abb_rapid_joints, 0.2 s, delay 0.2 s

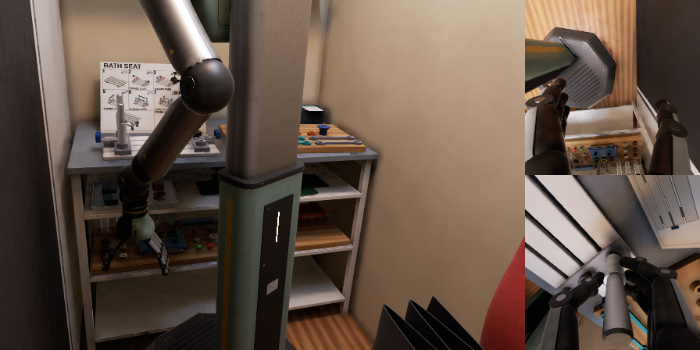R joints 89 44 -125 94 -55 -3 -155, 503 -304 916, 0 -1 -100, 40 -92 1, 26, tips 0 -20 144, 23 18 145, 0 24 146, -23 18 145. L joints -50 1 0 98 0 -49 -131, 75 251 671, 0 2 -100, 66 75 2, 126, tips 0 76 145, 23 -74 147, 0 -74 147, -23 -74 147. Torso joints 899. Base. Camera -772 791 1301, 60 -72 -35, -75 -65 6
T_ROB_R: MoveAbsJ [89.1,44.2,-124.9,93.6,-55.0,-3.2,-154.8], vmax, fine, tool0;
T_ROB_R: g_MoveTo 26.3;
T_ROB_R: Set_thumb [0.0,-19.7,143.8];
T_ROB_R: Set_index [23.0,18.3,145.1];
T_ROB_R: Set_middle [0.0,24.3,146.4];
T_ROB_R: Set_ring [-23.0,18.2,145.1];
T_ROB_L: MoveAbsJ [-49.5,1.4,0.3,98.0,0.2,-48.6,-130.9], vmax, fine, tool0;
T_ROB_L: g_MoveTo 126.1;
T_ROB_L: Set_thumb [0.0,75.7,144.9];
T_ROB_L: Set_index [23.0,-74.1,146.5];
T_ROB_L: Set_middle [0.0,-74.1,146.5];
T_ROB_L: Set_ring [-23.0,-74.1,146.5];
Set_torso [899.0];
Set_base [0.0,0.0,0.0];

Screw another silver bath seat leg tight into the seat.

T_ROB_R: MoveAbsJ [83.3,45.9,-115.9,91.6,-60.0,-5.9,-105.5], vmax, fine, tool0;
T_ROB_R: g_MoveTo 11.3;
T_ROB_R: Set_thumb [0.0,-11.8,142.0];
T_ROB_R: Set_index [23.0,16.3,144.8];
T_ROB_R: Set_middle [0.0,14.2,144.4];
T_ROB_R: Set_ring [-23.0,16.1,144.9];
T_ROB_L: MoveAbsJ [-49.2,1.4,0.2,97.3,0.3,-48.2,-130.9], vmax, fine, tool0;
Set_torso [902.2];
Set_base [-0.1,-0.1,0.0];
